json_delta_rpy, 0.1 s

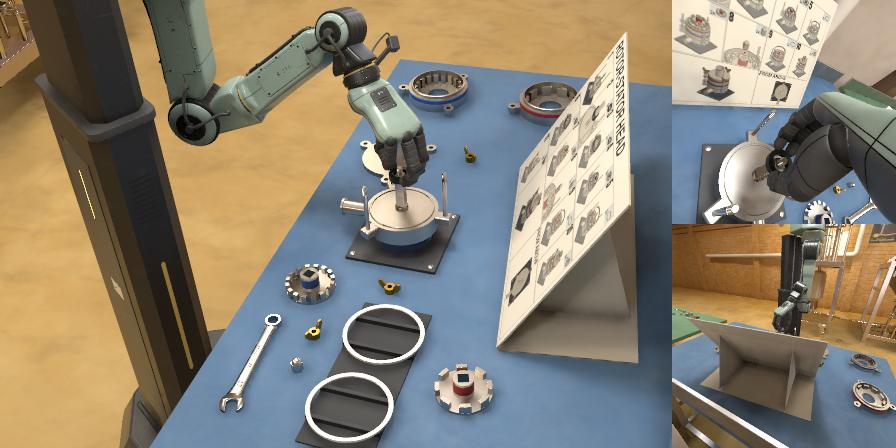R 277 -331 156, 0 0 -100, -3 -100 0, 32, tips 19 30 149, 31 79 150, 8 81 150, -14 52 67. Base. Camera -520 -1422 1110, 40 67 -62, 81 -57 -9

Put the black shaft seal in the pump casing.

{"arm": {"position": {"x": 0.0, "y": -0.1, "z": -6.3}, "grip": 0.15}}
